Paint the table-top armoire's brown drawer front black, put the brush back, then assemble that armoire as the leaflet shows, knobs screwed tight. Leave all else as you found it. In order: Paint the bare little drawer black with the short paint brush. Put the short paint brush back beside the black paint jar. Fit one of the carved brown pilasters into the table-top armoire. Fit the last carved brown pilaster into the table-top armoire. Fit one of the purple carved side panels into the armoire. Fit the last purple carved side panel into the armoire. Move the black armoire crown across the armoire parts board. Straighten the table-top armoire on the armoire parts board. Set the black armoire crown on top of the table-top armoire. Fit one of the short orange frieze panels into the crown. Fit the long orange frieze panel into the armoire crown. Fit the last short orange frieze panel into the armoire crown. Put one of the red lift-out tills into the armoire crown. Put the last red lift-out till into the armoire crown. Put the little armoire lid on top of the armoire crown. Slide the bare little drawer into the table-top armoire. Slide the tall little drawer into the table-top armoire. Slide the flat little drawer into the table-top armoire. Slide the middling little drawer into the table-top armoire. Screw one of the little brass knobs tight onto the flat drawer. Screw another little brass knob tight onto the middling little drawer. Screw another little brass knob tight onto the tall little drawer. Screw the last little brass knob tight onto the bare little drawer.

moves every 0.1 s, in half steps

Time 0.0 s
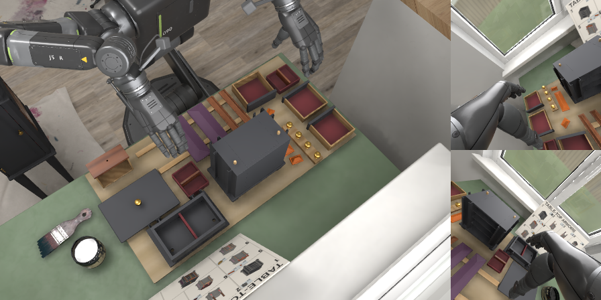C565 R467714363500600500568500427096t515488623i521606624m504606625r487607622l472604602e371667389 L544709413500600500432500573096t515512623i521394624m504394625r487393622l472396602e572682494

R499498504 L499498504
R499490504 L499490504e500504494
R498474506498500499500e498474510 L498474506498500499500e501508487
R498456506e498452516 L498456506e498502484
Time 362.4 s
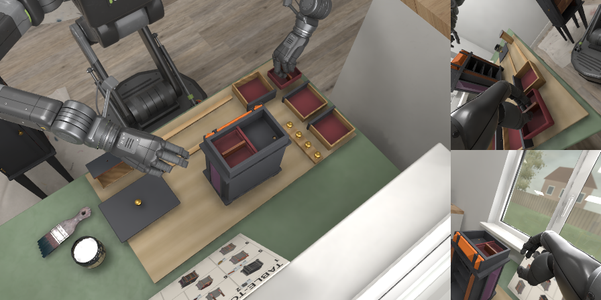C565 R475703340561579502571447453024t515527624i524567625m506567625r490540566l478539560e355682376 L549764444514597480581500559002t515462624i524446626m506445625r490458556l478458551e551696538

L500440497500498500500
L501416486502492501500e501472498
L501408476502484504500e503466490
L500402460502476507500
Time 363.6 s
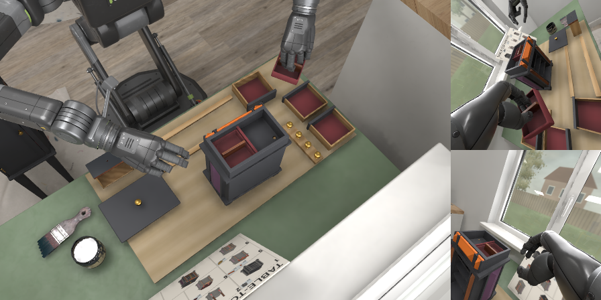C565 R475703340561579502571447453024t515527624i524567625m506567625r490540566l478539560e355682376 L544716414512599492529504596001t515462624i524446626m506445625r490458556l478458551e551674518

L462444421497450500500
L460450420497450500500
L458454416497450498500e460438404
L458460413496450495500t502488496i498507497r499499500e450444397
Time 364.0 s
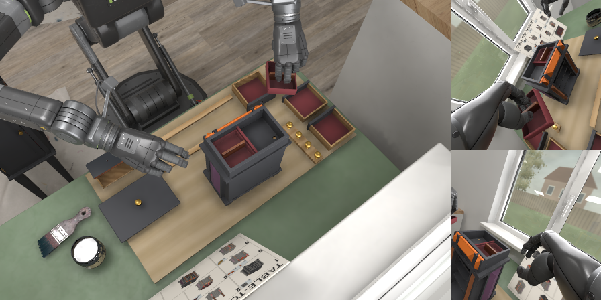C565 R475703340561579502571447453024t515527624i524567625m506567625r490540566l478539560e355682376 L536706397514599496493505600001t515462624i524446626m506445625r490458556l478458551e545662500

L458466410496452495500e440452394
L459476409496452495500e428460390
L462484408495454494500
L463496409496458492500
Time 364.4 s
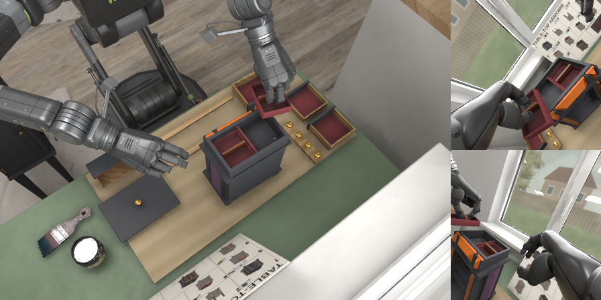C565 R475703340561579502571447453024t515527624i524567625m506567625r490540566l478539560e355682376 L527701377519598499460509591001t515462624i524446625m506445625r490457556l478458551e531654477

L468512416496462492500
L479524442498474493500
L490528470498486496500
L500520493
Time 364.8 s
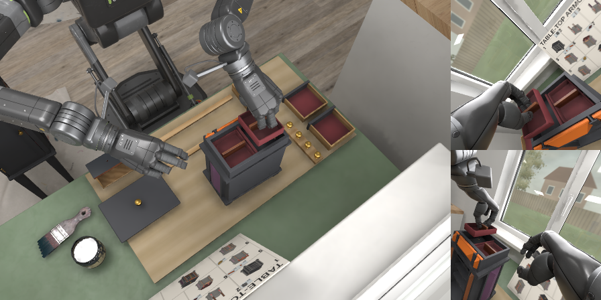C565 R475703339561579502571447453024t515527624i524567625m506567625r490540566l478539560e355681376 L522705364523597502444512582001t515462624i524446625m506445625r490457556l478458551e517657461

hold
hold
hold
L499498502
